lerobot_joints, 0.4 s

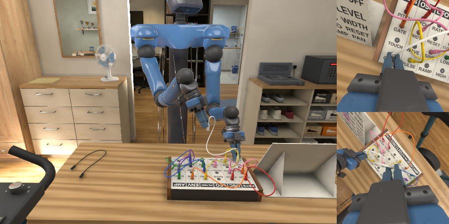R joints -23 46 84 14 -102 -32, 661 85 1091, 33 40 -86, 85 -51 9, 10. L joints 5 8 106 -1 -82 2, 583 264 884, 53 7 -85, 13 -99 0, 10. Torso joints 667. Base. Camera 1524 -79 1469, -94 0 -35, 0 100 1
{"right_j1.pos": -22.6, "right_j2.pos": 45.8, "right_j3.pos": 84.1, "right_j4.pos": 14.2, "right_j5.pos": -101.6, "right_j6.pos": -31.5, "right_grip.pos": 11, "left_j1.pos": 5.1, "left_j2.pos": 7.5, "left_j3.pos": 106.5, "left_j4.pos": -1.1, "left_j5.pos": -82.2, "left_j6.pos": 2.2, "left_grip.pos": 11, "t1.pos": 667.4, "forward.pos": 0.0, "left.pos": 0.0, "turn_left.pos": 0.0}

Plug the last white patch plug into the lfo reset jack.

{"right_j1.pos": -22.6, "right_j2.pos": 46.1, "right_j3.pos": 83.7, "right_j4.pos": 14.2, "right_j5.pos": -101.5, "right_j6.pos": -31.5, "right_grip.pos": 0, "left_j1.pos": 5.1, "left_j2.pos": 8.5, "left_j3.pos": 105.4, "left_j4.pos": -1.0, "left_j5.pos": -84.2, "left_j6.pos": 2.1, "left_grip.pos": 0, "t1.pos": 666.3, "forward.pos": -0.1, "left.pos": -0.1, "turn_left.pos": 0.0}
